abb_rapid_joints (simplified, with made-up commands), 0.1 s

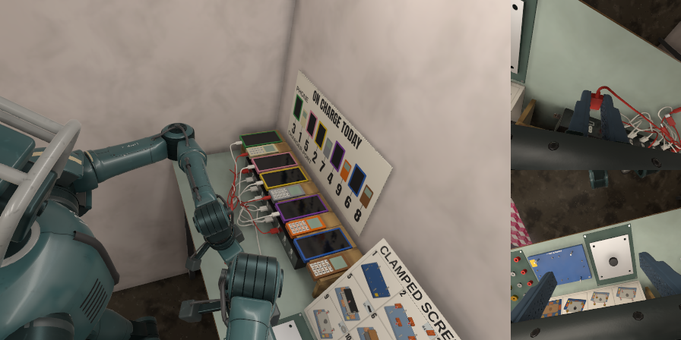R joints 125 53 -99 117 -63 98 -116, 362 -206 268, 0 0 -100, 0 100 0, 110. L joints 88 21 -85 112 73 -99 104, 421 41 128, 28 8 -96, -26 97 1, 15. Torso joints 378. Base. Camera 257 -405 866, 30 68 -67, 94 -33 9
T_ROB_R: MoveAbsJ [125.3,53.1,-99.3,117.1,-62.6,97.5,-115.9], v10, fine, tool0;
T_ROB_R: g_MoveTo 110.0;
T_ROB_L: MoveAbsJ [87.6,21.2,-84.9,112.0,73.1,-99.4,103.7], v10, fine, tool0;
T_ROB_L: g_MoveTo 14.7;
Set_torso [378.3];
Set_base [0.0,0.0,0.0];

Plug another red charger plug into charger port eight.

T_ROB_R: MoveAbsJ [125.3,53.3,-99.3,117.2,-62.6,97.5,-115.9], v10, fine, tool0;
T_ROB_L: MoveAbsJ [87.6,14.0,-84.9,107.2,72.1,-97.8,98.9], v300, fine, tool0;
T_ROB_L: g_MoveTo 7.1;
Set_base [0.1,0.0,0.0];
